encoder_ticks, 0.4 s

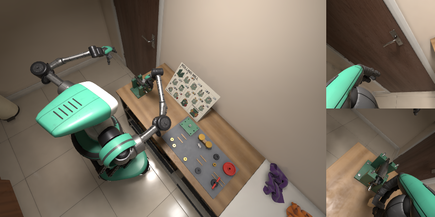R joints 82 3 -61 72 79 -92 -26, 474 104 206, 1 -24 -97, 1 97 -24, 11, tips 15 34 124, 23 59 126, 6 60 125, -10 43 56, -22 42 51. L joints 77 116 -62 131 65 -63 55, 383 485 258, 18 11 -98, -85 -48 -21, 96, tips 15 12 123, 21 -106 124, 4 -106 125, -13 -107 122, -28 -104 102. Torso joints 307. Base. Camera 45 -446 1187, 35 31 -88, 76 -64 7
2980,2078,1359,2866,2942,1005,1752,11,15,34,124,23,59,126,6,60,125,-10,43,56,-22,42,51,2923,3368,1342,3536,2792,1334,2669,96,15,12,123,21,-106,124,4,-106,125,-13,-107,122,-28,-104,102,307,0,0,2048

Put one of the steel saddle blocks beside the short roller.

2979,2084,1361,2872,2944,1004,1752,0,17,45,121,22,52,124,6,56,124,-10,43,56,-21,42,51,2924,3365,1346,3540,2791,1328,2673,96,15,12,123,21,-106,124,4,-106,125,-13,-107,122,-28,-104,102,307,-1,73,2047
